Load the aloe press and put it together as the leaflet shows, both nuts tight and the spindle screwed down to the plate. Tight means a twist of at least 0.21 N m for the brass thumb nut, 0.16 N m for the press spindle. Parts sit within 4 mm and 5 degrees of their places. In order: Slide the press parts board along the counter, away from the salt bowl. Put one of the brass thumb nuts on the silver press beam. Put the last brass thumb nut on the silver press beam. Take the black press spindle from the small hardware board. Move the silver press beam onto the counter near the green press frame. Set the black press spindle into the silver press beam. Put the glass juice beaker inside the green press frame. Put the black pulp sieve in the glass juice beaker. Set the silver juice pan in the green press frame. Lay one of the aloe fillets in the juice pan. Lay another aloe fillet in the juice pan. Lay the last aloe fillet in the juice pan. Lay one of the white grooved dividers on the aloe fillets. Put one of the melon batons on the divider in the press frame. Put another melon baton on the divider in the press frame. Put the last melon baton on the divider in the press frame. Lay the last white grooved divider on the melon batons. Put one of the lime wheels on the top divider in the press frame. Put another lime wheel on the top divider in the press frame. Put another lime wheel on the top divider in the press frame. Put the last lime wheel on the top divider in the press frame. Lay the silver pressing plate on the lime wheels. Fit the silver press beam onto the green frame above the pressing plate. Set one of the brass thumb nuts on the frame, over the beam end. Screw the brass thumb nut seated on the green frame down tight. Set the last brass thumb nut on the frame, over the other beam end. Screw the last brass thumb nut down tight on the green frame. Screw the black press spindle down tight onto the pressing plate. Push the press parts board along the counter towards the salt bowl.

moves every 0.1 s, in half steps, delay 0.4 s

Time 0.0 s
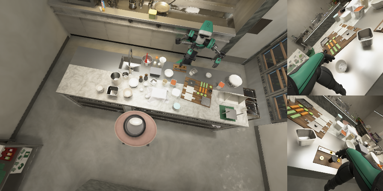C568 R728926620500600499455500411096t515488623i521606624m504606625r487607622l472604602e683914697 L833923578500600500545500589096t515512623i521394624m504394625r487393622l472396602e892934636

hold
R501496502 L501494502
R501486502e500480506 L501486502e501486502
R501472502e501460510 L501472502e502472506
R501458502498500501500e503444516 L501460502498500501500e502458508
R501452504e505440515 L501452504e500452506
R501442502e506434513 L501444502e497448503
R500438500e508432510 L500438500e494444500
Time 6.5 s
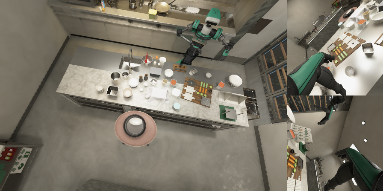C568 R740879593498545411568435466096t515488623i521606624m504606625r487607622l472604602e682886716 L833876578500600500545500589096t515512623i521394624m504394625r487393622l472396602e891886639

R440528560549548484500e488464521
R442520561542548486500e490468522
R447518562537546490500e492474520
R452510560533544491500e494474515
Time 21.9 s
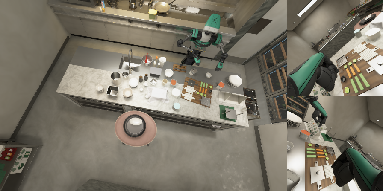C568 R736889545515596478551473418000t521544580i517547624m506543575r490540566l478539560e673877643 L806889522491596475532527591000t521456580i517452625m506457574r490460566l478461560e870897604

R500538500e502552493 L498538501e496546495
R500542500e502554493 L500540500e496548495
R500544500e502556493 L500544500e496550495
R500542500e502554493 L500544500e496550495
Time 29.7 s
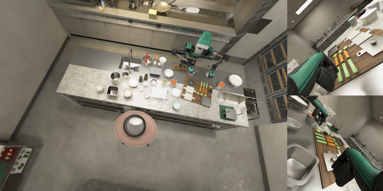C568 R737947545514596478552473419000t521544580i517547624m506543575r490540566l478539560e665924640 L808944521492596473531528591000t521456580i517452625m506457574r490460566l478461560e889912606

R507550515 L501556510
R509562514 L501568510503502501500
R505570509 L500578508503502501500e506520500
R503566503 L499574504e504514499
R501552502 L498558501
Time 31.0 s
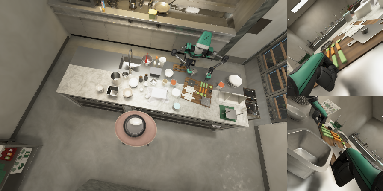C568 R738967548514596477551473418000t521544580i517547624m506543575r490540566l478539560e663931643 L808967524491596475533527591000t521456580i517452625m506457574r490460566l478461560e891919606

R495526483 L495526483
R493536479 L493536479
R494534481e505506490 L494534481499498498500
R496530489e503502495 L495530489
R497524497 L497524497
R498514501 L500514500
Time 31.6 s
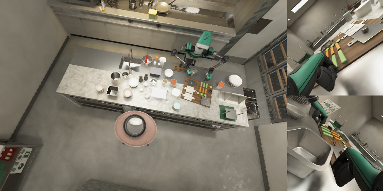C568 R738970546514596477551473418000t521544580i517547624m506543575r490540566l478539560e664932642 L807970522491596475533527591000t521456580i517452625m506457574r490460566l478461560e889920604

hold
Li500502500
hold
Li500499500
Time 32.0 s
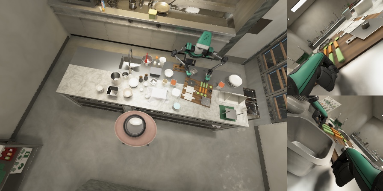C568 R737976544514596478551473418000t521544580i517547624m506543575r490540566l478539560e664933640 L806976519492596475532526591000t521456580i517452624m506457574r490460566l478461560e887921602

Li500499500
hold
hold
hold
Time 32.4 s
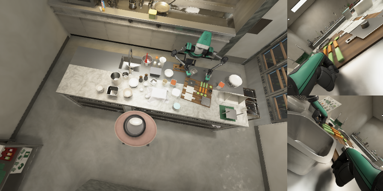C568 R737977544514596477551473418000t521544580i517547624m506543575r490540566l478539560e664933640 L806976519492596475532527591000t521456580i517453624m506457574r490460566l478461560e887921602

R501502496 L499502496
R499502490 L499502490
R497502484 L497500484i499497501
R495502478i499502501 L498500480
R493502471500502500500 L495502472i499496501
R490502461 L494502460
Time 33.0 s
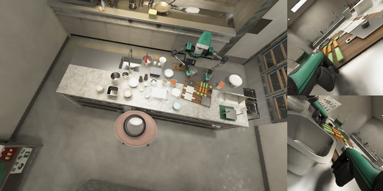C568 R737977543514596477551473418000t521544580i517547624m506543575r490540566l478539560e664933640 L806977519492596475532527591000t521456580i518455623m506457574r490460566l478461560e887921601

R487502452i498509503 L493502450i499492503
R489502445i498509503 L490502442i498491503
R488502441i498510504 L490502440
R487502439 L492502440i498489504
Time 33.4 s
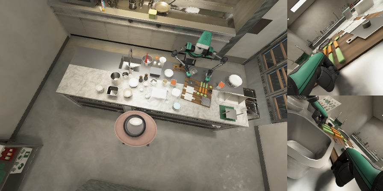C568 R737977540514596478551473418000t521544580i518542622m506543575r490540566l478539560e666934638 L806976516491596475532527591000t520457581i518459622m506457574r490460566l478461560e885921600

R487502439i498510503 L492502440
R490502440 L492502440i498489504
R490502440 L490502440i497486504
R490500440 L490502440
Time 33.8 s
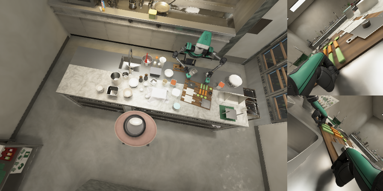C568 R735977530514596478551474418000t521544580i518544623m506543575r490540566l478539560e669935632 L804976506492596475533526591000t520457581i518458622m506457574r490460566l478461560e880921595

R490500440i498509503 L489502438i497486504
R490502440 L489502438
R488502443i498510503 L490502440i498486504
R488502441i498508502 L490502440i497486504
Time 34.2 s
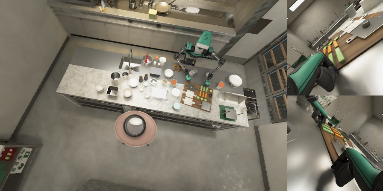C568 R733977520514596478551474418000t521544580i518546624m506543575r490540566l478539560e675936626 L802976495492597475532526591000t521457580i518456623m506457574r490460566l478461560e872922590

R489502445 L490502442i497485504
R492502448i499508502 L492502448i497484504
R495502464 L494502462i497485504
R496502480 L497504478
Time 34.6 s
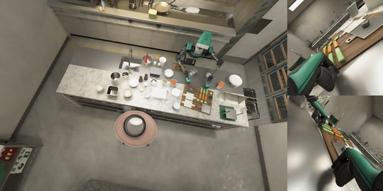C568 R731977509515596478551474418000t521544580i517548625m506543575r490540566l478539560e683938619 L800976485491597475533526591000t521456580i518455624m506457574r490460566l478461560e863924586

hold
Ri499506501 Li498488503
Ri499505501
R499500498 L501502496
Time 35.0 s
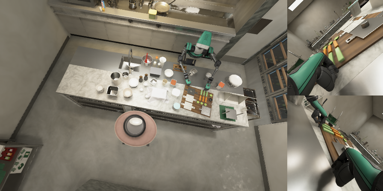C568 R729977501515596478550474418000t521544580i517550625m506543575r490540566l478539560e692939612 L799976477491596475533526591000t521456580i517451625m506457574r490460566l478461560e854927583

R500492508 L502494506
R502482518 L503484516
R505474530i499500500 L506472527i498489502
R509466541i500498500 L508462539i498490502
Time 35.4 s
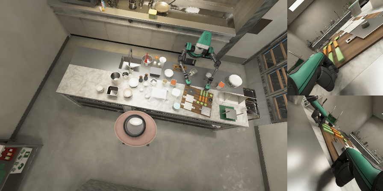C568 R729977501515596478550473418000t521544580i517550625m506543575r490540566l478539560e693939612 L799976476491596475532527591000t521456580i517452625m506457574r490460566l478461560e854927582

R512454557i500498499 L511454555i500503499
R513444569e443466545 L511442568i501508498e561460535
R513442576i500499500 L513438574e562460537
R512444572i500498500 L512442572i501507498e555468535
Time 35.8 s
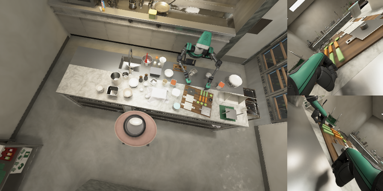C568 R730973504514596477550473418000t521544580i517550625m506543575r490540566l478539560e688938615 L800973480491596475532527591000t521456580i515442627m506457574r490460566l478461560e858925584

R510454558i500499500 L512454557
R508470537 L508470539i501503499
R503484518i500501500 L503484518i500502499
Li500502500
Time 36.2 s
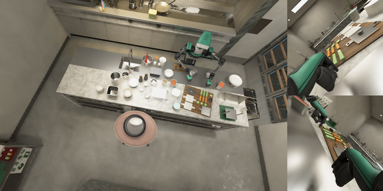C568 R732963518514596477550473418000t521544580i517548625m506543575r490540566l478539560e678932623 L802962493491596474532527591000t521456580i517448626m506457574r490460566l478461560e870918590

L500498500i500502500
Ri500502501
R501498502i500502501 Li500499500
hold
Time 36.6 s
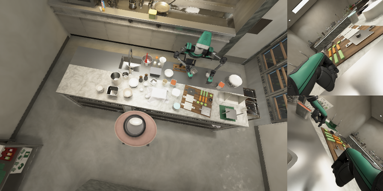C568 R733957525514596477550473418000t521544580i517546624m506543575r490540566l478539560e673929628 L803957500491596474532527591000t521456580i517453624m506457574r490460566l478461560e876915594

Li500498501
R500492500e502504499 L499492503e502506499
R501478502498500501500e506506500 L499478503e502510499
R503464501e511498501 L501464502498500501500e503504501
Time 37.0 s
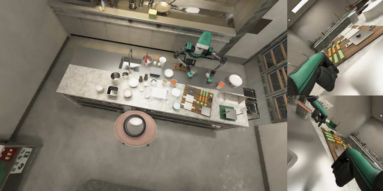C568 R733957525514596477550473418000t521544580i518547624m506543575r490540566l478539560e673929628 L803957500491596475532527591000t521456580i518454624m506457574r490460566l478461560e876915594

R503454503e513484502 L501454502e499490504
R501450504e516480499 L501450504e495486504
R498442501e517474501 L501442502e493482504
R500446500e517470501 L500446500e493478504
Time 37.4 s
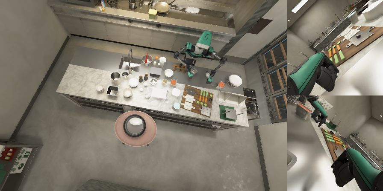C568 R733954525514596477550473418000t521544580i518548625m506543575r490540566l478539560e673930628 L803954500491596475532527591000t521456580i518453624m506457574r490460566l478461560e876916594

R500452500e515470502 L500454500e491474505
R500460500e513470502 L498460501e493472504
R500462500e511470503 L500462500e493474504
R500464500e511470503 L498462501e493476504
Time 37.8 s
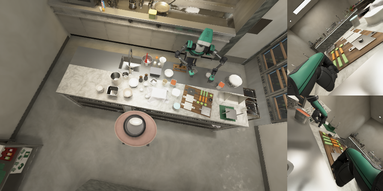C568 R733943525514596477550473418000t521544580i518548625m506543575r490540566l478539560e676926628 L803943501491596474532527591000t521456580i518453624m506457574r490460566l478461560e876914595

R500460500e513470502 L500462500e493474504
R500458500e513468502 L500460500e493470504
R500460500e513468502 L500460500e493472504
R500460500e513466502 L500458500e490472503
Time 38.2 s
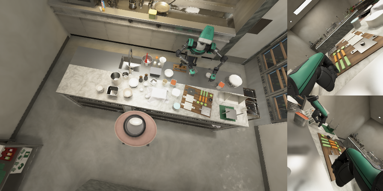C568 R734935525514596477550473418000t521544580i518548625m506543575r490540566l478539560e679920629 L803934501491596474532527591000t521456580i518453624m506457574r490460566l478461560e874908595

R500456500e513464502 L500456500e490470503
R500454500e513462502 L500456500e491468505
R500456500e513464500 L500458500e490468503
R500458500e513466500 L500458500e490470503
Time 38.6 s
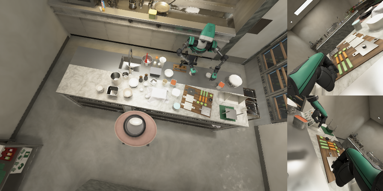C568 R733927525514596477550473418000t521544580i518548625m506543575r490540566l478539560e682913629 L803926501491596474532527591000t521456580i518453624m506457574r490460566l478461560e872903596

R500460500e515468500 L498460501e490474503
R500458500e515466500 L499458498e489474504
R500462500e515468500 L500462500502500499500e488474502
R502472499e515476500 L500472500e490482503
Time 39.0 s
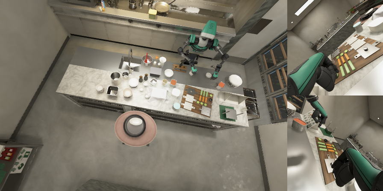C568 R733918525514596477550473418000t521544580i518548625m506543575r490540566l478539560e684906629 L803917500491596474532527591000t521456580i518453624m506457574r490460566l478461560e871896597

R500482500e512490498 L500484500e490498501
Re510504497 Le492512500
R500500500
hold
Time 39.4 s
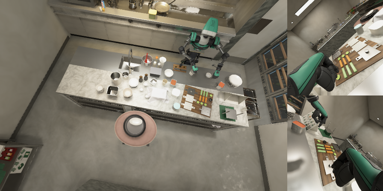C568 R734911525514596477550473418000t521544580i518548625m506543575r490540566l478539560e687899630 L803910500491596474532527591000t521456580i518453624m506457574r490460566l478461560e868891597

L500496500
hold
hold
Lt500499504i499494502m500500502
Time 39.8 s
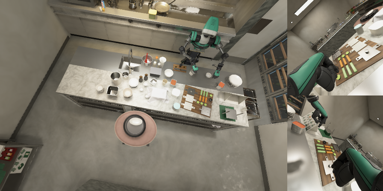C568 R734909525514596477550473418000t521544580i518548625m506543575r490540566l478539560e689899629 L803909500492596475533526591000t521456580i518453624m506457574r490460566l478461560e867892598

Lt499502520i499478504m499498515
Lt497522539i501464504m499484536
Lt496546538i503456500m500452546l501500500
Lt496549521i505461496m501442532
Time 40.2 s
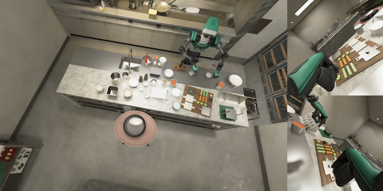C568 R734909525514596477550473418000t521544580i518548625m506543575r490540566l478539560e689899629 L803908500492596475533527591000t521456580i518453624m506457574r490460566l478461560e867892598

Lt498534504i503477496m501455512
Lt499515497i504489497
Lt500506498
Lt500498501i502502501m500500499
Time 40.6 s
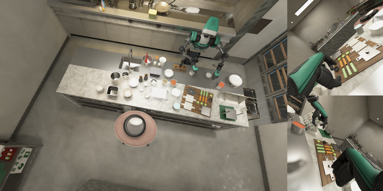C568 R733909525514596477550473418000t521544580i518548625m506543575r490540566l478539560e689899629 L803908500492596475533527591054t517488624i519411628m505426621r490460566l478461560e867892598

R490494507499502498500 L495504510502502499500t500491501i500509501m500506499
R478490515496504495500 L487512525504504499500t500485501i500511501m500512500
R454488533491508490500 L477522547506508498500t500487500i500511499m500513500
R431488549485510486500 L468528565508512498500t500489500i500510500m500513501
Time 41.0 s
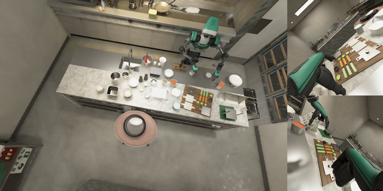C568 R733909525514596477550473418000t521544580i518548625m506543575r490540566l478539560e689899629 L803908500492596475533527591096t515511623i524394624m506394626r490460566l478461560e867892598

R413490563482514483500 L462536579510514497500t500488500i500512500m500512500
R404492568481516481500 L458540587511514496500t500488500i500513500m500512500
R402492568481516479500 L457544589511516495500t500495500i500511500m500511500
R402492568481516479500 L459546588511516495500t500497500i500505500m501505500
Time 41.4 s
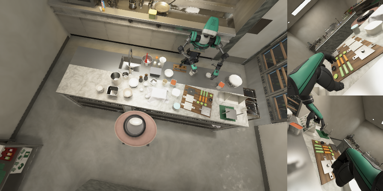C568 R728907529517594472546467417000t521544580i518548625m506543575r490540566l478539560e685901633 L800912506492597478536524590072t515496624i523409625m506408625r490460566l478461560e868893598

R402494568481516479500 L459548590513516494500t500498500i500502500m501503500e511512509
R402494568481516479500e455480625 L459546590513516494500t500501500i500501500e509510508
R402494568479516479500 L461544590511516495500t500492499i500505499m500506499r500500498l501499499e504512505
R402492568479516479500 L461546590511516495500t500499500i500501500m500501500r500500499l501500500e502516506
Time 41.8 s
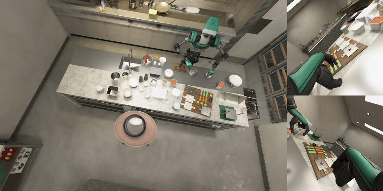C568 R709905541526587457531451419000t521544580i518548625m506543575r490540566l478539560e671907654 L792920524493599485546517587047t515485625i523424625m506423626r490460566l478461560e872897601

R412494561481516481500 L468542579511514495500t500499500i500499500
R425492549484514484500 L478530563509512495500r500500501
R433496542487510485500 L484524549507510496500
R432496544487510485500 L486520542505508496500
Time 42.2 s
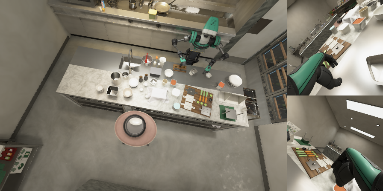C568 R689903555531575442514436424000t521544580i518548625m506543575r490540566l478539560e661904678 L784930542495600493556509583039t515480624i523427625m507427625r490460565l479461559e874900603

R425496549484512484500 L486518536503506497500
R430498545487512485500 L493510523
R444500536490510488500 L497504511502502499500
R467500521494506494500
